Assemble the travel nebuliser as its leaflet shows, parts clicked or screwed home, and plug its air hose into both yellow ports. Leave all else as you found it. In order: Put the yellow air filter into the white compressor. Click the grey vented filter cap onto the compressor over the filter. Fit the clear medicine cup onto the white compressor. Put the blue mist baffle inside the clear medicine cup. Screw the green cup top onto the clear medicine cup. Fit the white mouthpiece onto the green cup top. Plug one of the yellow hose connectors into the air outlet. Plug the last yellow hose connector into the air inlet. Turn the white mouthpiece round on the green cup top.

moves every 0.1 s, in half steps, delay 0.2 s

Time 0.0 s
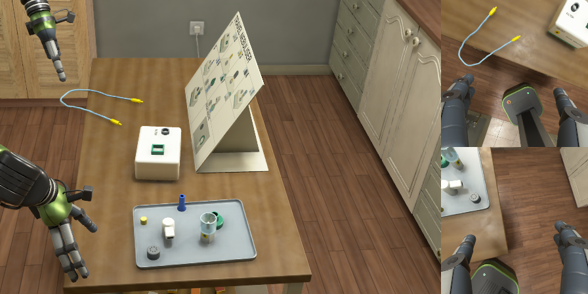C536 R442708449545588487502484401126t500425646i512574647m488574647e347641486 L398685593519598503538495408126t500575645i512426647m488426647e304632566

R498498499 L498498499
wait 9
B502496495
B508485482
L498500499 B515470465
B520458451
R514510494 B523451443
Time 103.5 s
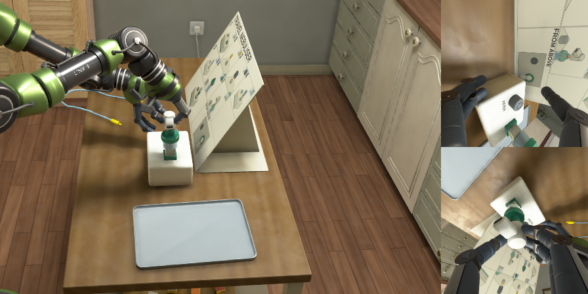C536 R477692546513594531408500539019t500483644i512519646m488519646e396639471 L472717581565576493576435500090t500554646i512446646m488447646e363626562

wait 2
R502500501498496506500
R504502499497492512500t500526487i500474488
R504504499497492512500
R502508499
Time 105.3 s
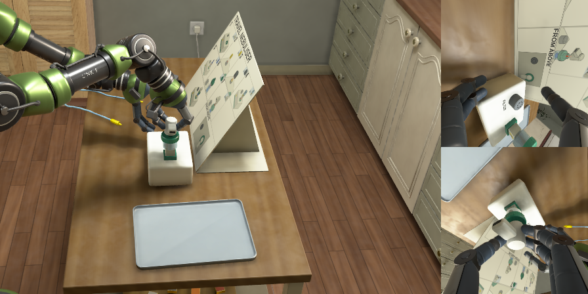C536 R478697547506595530406495535019t500483643i512519645m488519646e399638473 L471716581565576493576435500090t500554646i512446646m488447646e363626562

hold
R496508499
R496500499
R496498499
hold
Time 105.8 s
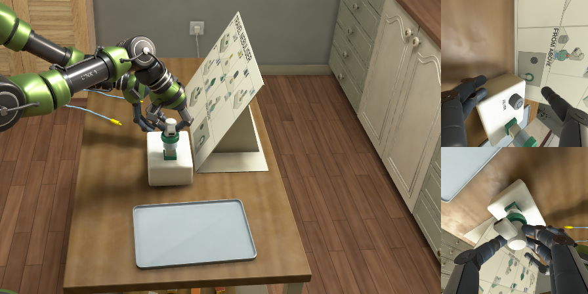C536 R478698546506595530406495535019t500483643i512520646m488519646e399638473 L471716581565576493576435500090t500554646i512446646m488447646e363626562

hold
hold
Rt500521490i500481493m500481493 L490492506502502501500t500496500i500505500m500505500
R498498499500498500500t500508497i500493498m500493498 L482486514506506500500t500489496i500513496m500513496
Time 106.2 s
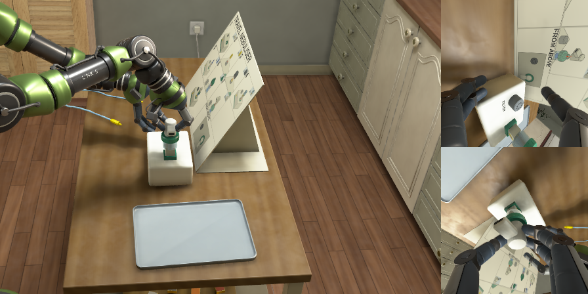C536 R478698546506595530406495535019t500483643i512520646m488519646e399639473 L472717581565576493576435500090t500554646i512446646m488447646e363626562

Rt500499500i500501500m500501500 L478484519516520500500t500489496i500513495m500513495
R498498499500496500500t500498500i500502500m500502500 L479484517529534501500t500487490i500513489m500513489
Rt500497500i500503500m500503500 L479486517540550504500t500486486i500513487m500513487
R498500499499496498500t500497500i500504500m500504500 L477488517550560507500t500488488i500511489m500511489
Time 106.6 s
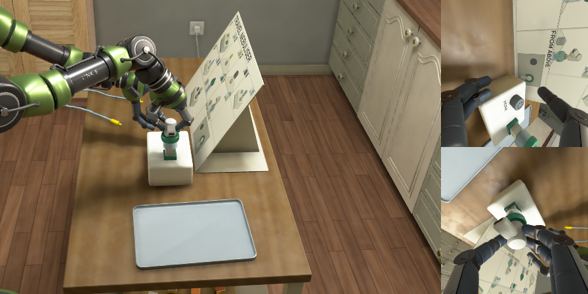C536 R478698546506595530406495534023t500481643i512521646m488521646e399638473 L470715583564576493576435492068t500544642i512459643m488459643e358629562

Rt500487501i500512500m500512500 L475490518554568508500t500491494i500506496m500506496
R498498499t500487502i500510500m500510500 L473490518554572508500t500496499i500502499m500502499
R499486502502500501500 L470490519554574508500t500496499i500503499m500503499
R500476506503504503500 L471490517552574507500t500492496i500507497m500507497
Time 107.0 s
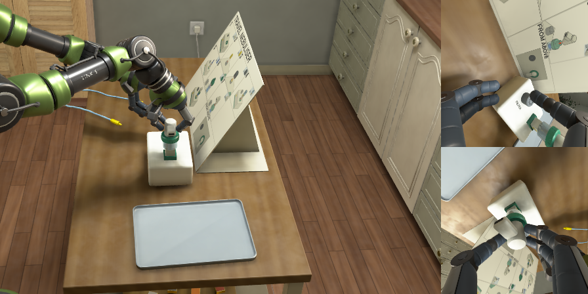C536 R478698546506595529405496532037t500474644i512528646m488528647e399639473 L466713586560580494568445451042t500530630i512471631m488471631e358628566

R508468519510520511500 L469492517552574507500t500498499i500503499m500503499
R512468532514538518500 L471490517550576507500
R523472554519556530500 L470492519547576508500
R531476572523566537500 L470492519547578508500
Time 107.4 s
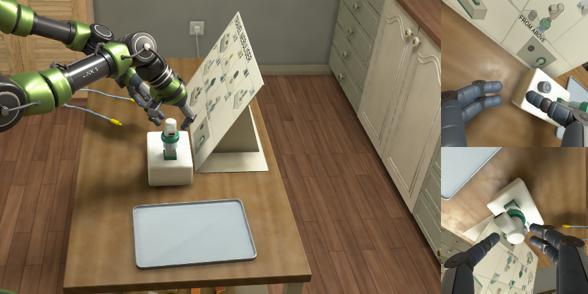C536 R479695548505595532408492537049t500467645i512533646m488533646e401638475 L462712589555584495541468414032t500525628i512475630m488475630e361625570

R538482584524570543500 L470492519545578510500t500501500
R539486589523572547500 L471490517545578510500
R539490587522572551500 L469490517543578509500
R535494580522570551500 L467490516541580509500
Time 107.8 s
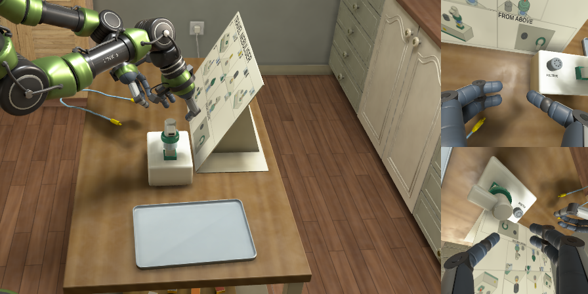C536 R484691560499590543431468565049t500466645i512533646m488533646e414631487 L457711592549587495500495400035t500527629i512474630m488475630e365621573

R527498561518562548500 L467490516541580509500
R518502542514550541500 L467490516539582510500
R510504523510536532500 L467490514539582510500
R503504511507524520500 L469490517537582510500
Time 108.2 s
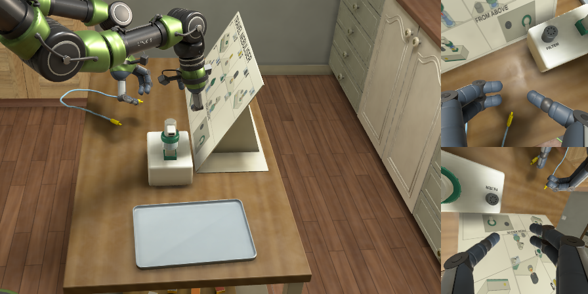C536 R489691574493583555471445579049t500466645i512533646m488533646e427619498 L452710595543590496456517412036t500527629i512474630m488475630e369619574

R499502504 L469490517535582509500
L469492517535582509500
L467492516532584511500
L467492514530584510500
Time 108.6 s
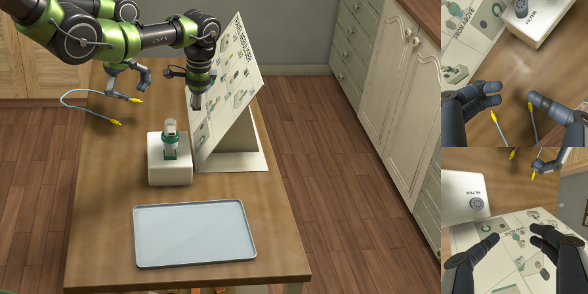C536 R490692576491580559489440579049t500466645i512533646m488533646e431615500 L447709599536593496417529452036t500527629i512474630m488475630e370618572

L469492515530586510500
L469494515528586510500
L471494515527586509500
L469494515526586511500
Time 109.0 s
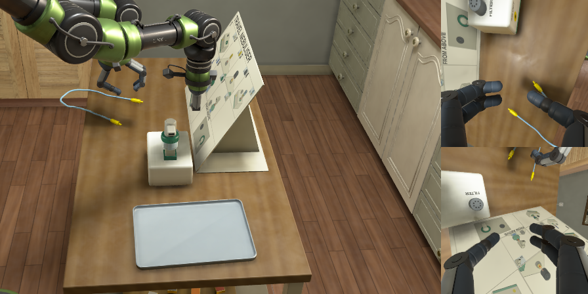C536 R490692576491580559489440579049t500466645i512533646m488533646e431615500 L442708601529596496404529502036t500527629i512474630m488475630e368621568

L472494513524586511500
L472494513522586510500
L474494512520588509500
L474494514520588509500
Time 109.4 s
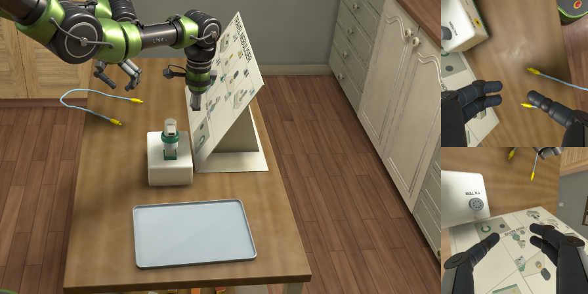C536 R490692576491580559489440579049t500466645i512533646m488533646e431615500 L438708604523597497413522545036t500527629i512474630m488475630e363626564

L474496512518588511500
L474496512518588511500
L477496510516588510500
L479496509514590510500
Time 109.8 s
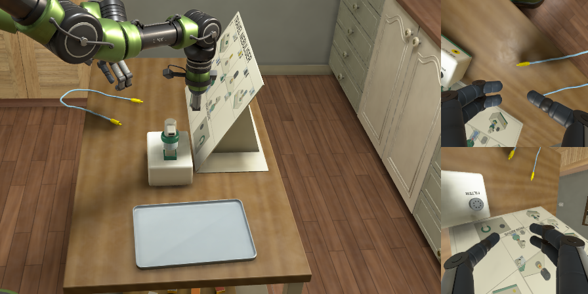C536 R490692576491580559489440579049t500466645i512533646m488533646e431615500 L434707606516599498445511583036t500527629i512474630m488475630e356631560

L481498509512590509500
L483498508510590511500
L483498508510588511500
L488498507508588510500
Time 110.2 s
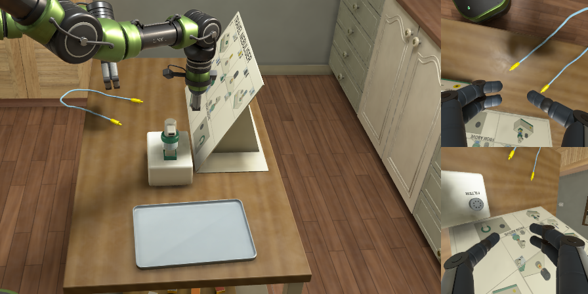C536 R490692576491580559489440579049t500466645i512533646m488533646e431615500 L431707608508600498499502600036t500527629i512474630m488475630e348635557

L491498504506578510500
L493500502504566507500
L495500503503548505500
L496502501501532502500
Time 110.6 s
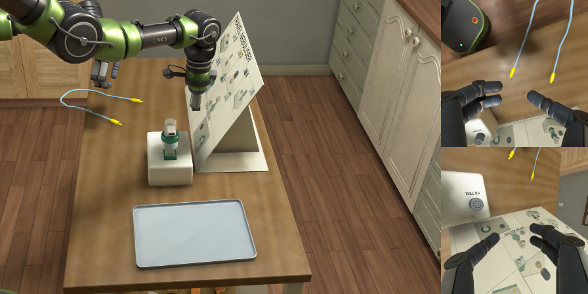C536 R490692576491580559489440579049t500466645i512533646m488533646e431615500 L429707609502600499539500592036t500527629i512474630m488475630e343636556

L496500499501518502500
hold
hold
hold
